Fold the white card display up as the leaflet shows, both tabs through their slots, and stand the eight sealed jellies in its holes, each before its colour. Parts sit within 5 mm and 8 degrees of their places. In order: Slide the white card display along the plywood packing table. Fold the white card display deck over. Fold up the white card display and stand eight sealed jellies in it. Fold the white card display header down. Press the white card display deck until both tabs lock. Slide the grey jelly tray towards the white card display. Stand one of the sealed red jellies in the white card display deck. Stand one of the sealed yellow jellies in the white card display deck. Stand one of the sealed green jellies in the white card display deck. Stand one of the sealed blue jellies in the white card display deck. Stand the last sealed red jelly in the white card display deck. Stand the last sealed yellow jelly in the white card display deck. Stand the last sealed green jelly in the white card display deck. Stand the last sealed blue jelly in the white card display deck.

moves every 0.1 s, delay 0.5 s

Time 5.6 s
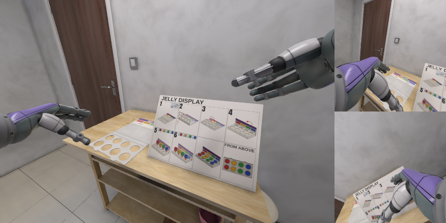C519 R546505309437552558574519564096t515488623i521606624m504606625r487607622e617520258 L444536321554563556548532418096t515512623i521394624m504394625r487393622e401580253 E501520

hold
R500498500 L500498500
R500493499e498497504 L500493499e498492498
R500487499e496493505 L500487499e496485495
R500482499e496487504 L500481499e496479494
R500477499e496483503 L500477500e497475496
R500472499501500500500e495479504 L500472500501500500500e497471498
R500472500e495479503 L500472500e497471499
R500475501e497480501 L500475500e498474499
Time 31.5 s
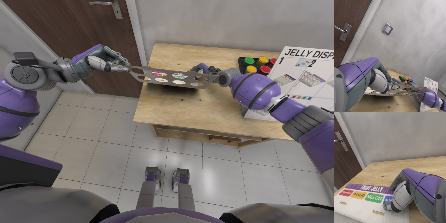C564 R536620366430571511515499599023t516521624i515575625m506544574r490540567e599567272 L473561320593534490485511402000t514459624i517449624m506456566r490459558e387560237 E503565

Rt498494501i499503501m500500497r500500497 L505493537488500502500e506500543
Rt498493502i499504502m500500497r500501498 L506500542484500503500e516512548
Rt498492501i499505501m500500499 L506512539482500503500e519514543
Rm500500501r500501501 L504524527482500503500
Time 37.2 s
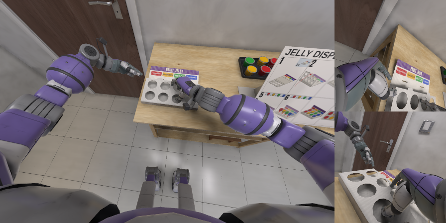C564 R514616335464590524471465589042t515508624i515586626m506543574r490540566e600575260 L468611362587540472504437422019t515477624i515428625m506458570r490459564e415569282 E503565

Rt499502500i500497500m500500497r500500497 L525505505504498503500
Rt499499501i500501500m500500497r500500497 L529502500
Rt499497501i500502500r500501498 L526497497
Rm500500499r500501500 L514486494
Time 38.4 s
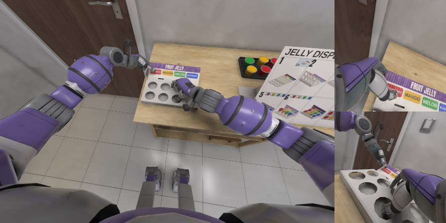C564 R514617335465591523471466589033t517515624i515582626m506543570r490541563e600575260 L483609370579561496521466408023t515479624i515426625m507457574r490459566e416571281 E503565

L500500501i500503500
R500508500501500500500t498495500r500500501 L499498498501501500500
R500507500502500500500 L497495491503503499500
R500507500503500499500 L495492486504504499500
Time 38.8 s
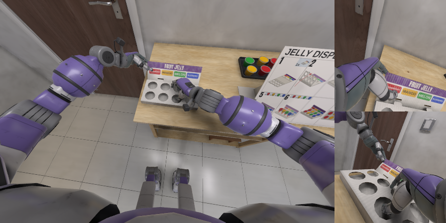C564 R514617335465591523471466589034t517514624i515584626m506543572r490541564e600575260 L482603365581559494514472405023t515479624i515426625m507457574r490459566e411570278 E503565

Rm500500501 L496493485504504498500i501503500
R500507501501501500500 L497495487503504498500
R500508501499501501500 L497497487503504499500i501504499
R500508501 L497497487503504499500
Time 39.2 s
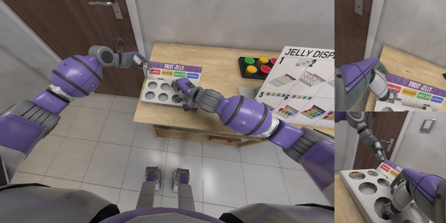C564 R514617335464590524471465589034t517514624i515584626m506543573r490541565e600575260 L482602363581558494512473404023t515479624i515426626m507457574r490459566e410570276 E503565

R500508501499500500500 L497498487503503498500i500504499
R500508501499500500500 L497498487503503498500i500504499e489495490
R500508501498500500500 L497499487
R500508501 L498499488501502499500
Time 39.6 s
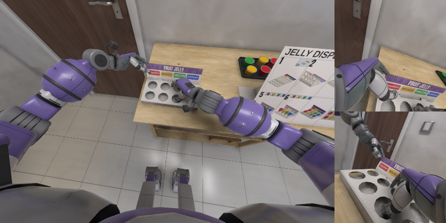C564 R514617335465590525471464589035t517514624i515584626m506543573r490541565e600575259 L480599357582557492506478403023t515479624i515426626m507457574r490459566e405569272 E503565

L498501490i500504500
L499501492
Li500507499
L501502502i501509499
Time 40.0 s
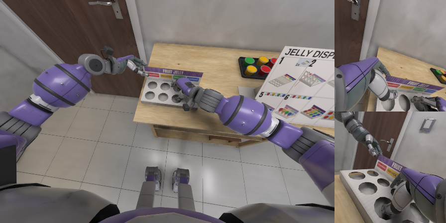C564 R514617335464591522471467590035t517514624i515584626m506543573r490541565e600574261 L479598352582556491502482402022t515479624i515427625m507457574r490459566e401567267 E503565

L503502515499500501500i501510499
L504502521499499501500i501510499
L503501515i500503500
Li500497500
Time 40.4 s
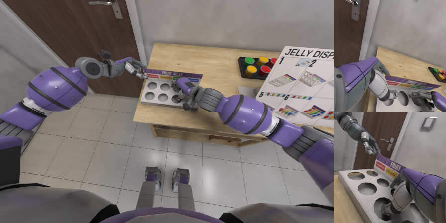C564 R514617335464591522471467590036t517513624i515584626m506543573r490541565e600574261 L478598349583556491501483401024t515479624i515423626m507457574r490459566e399567265 E503565

L499500502i500495501
hold
R501501501 L491499503i499497500
R500486500t498494501i500501500e505493504 L471496507
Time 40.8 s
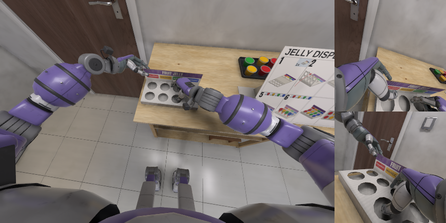C564 R513617335464591522471467590036t517513624i515585626m506543573r490541565e600574261 L480598355582556491501482402019t515479624i516433625m507457574r490459566e403568269 E503565

R503469499500501500500t498493500i500502500m500500501r500499501 L454492506500499500500
R510460496499503498500t499495500i500503500 L452490498501495501500
R523464494498506496500 L454490490502491502500
R539478493496509493500 L458491484503489503500
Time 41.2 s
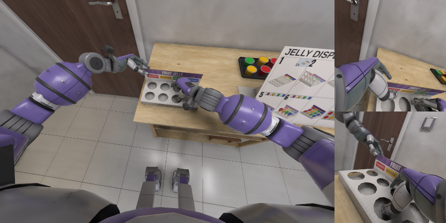C564 R514617335465591521471467590036t517513624i515585626m506543573r490541565e600574261 L478598355582556491501482402022t515479624i515428626m507457574r490459566e403568269 E503565

R551490493494512491500 L458491482503488503500
R556495493494514490500e524475486 L460491481503488502500
R556496494493514489500 L460491481503489502500
R554496498493514489500 L461491481503489503500
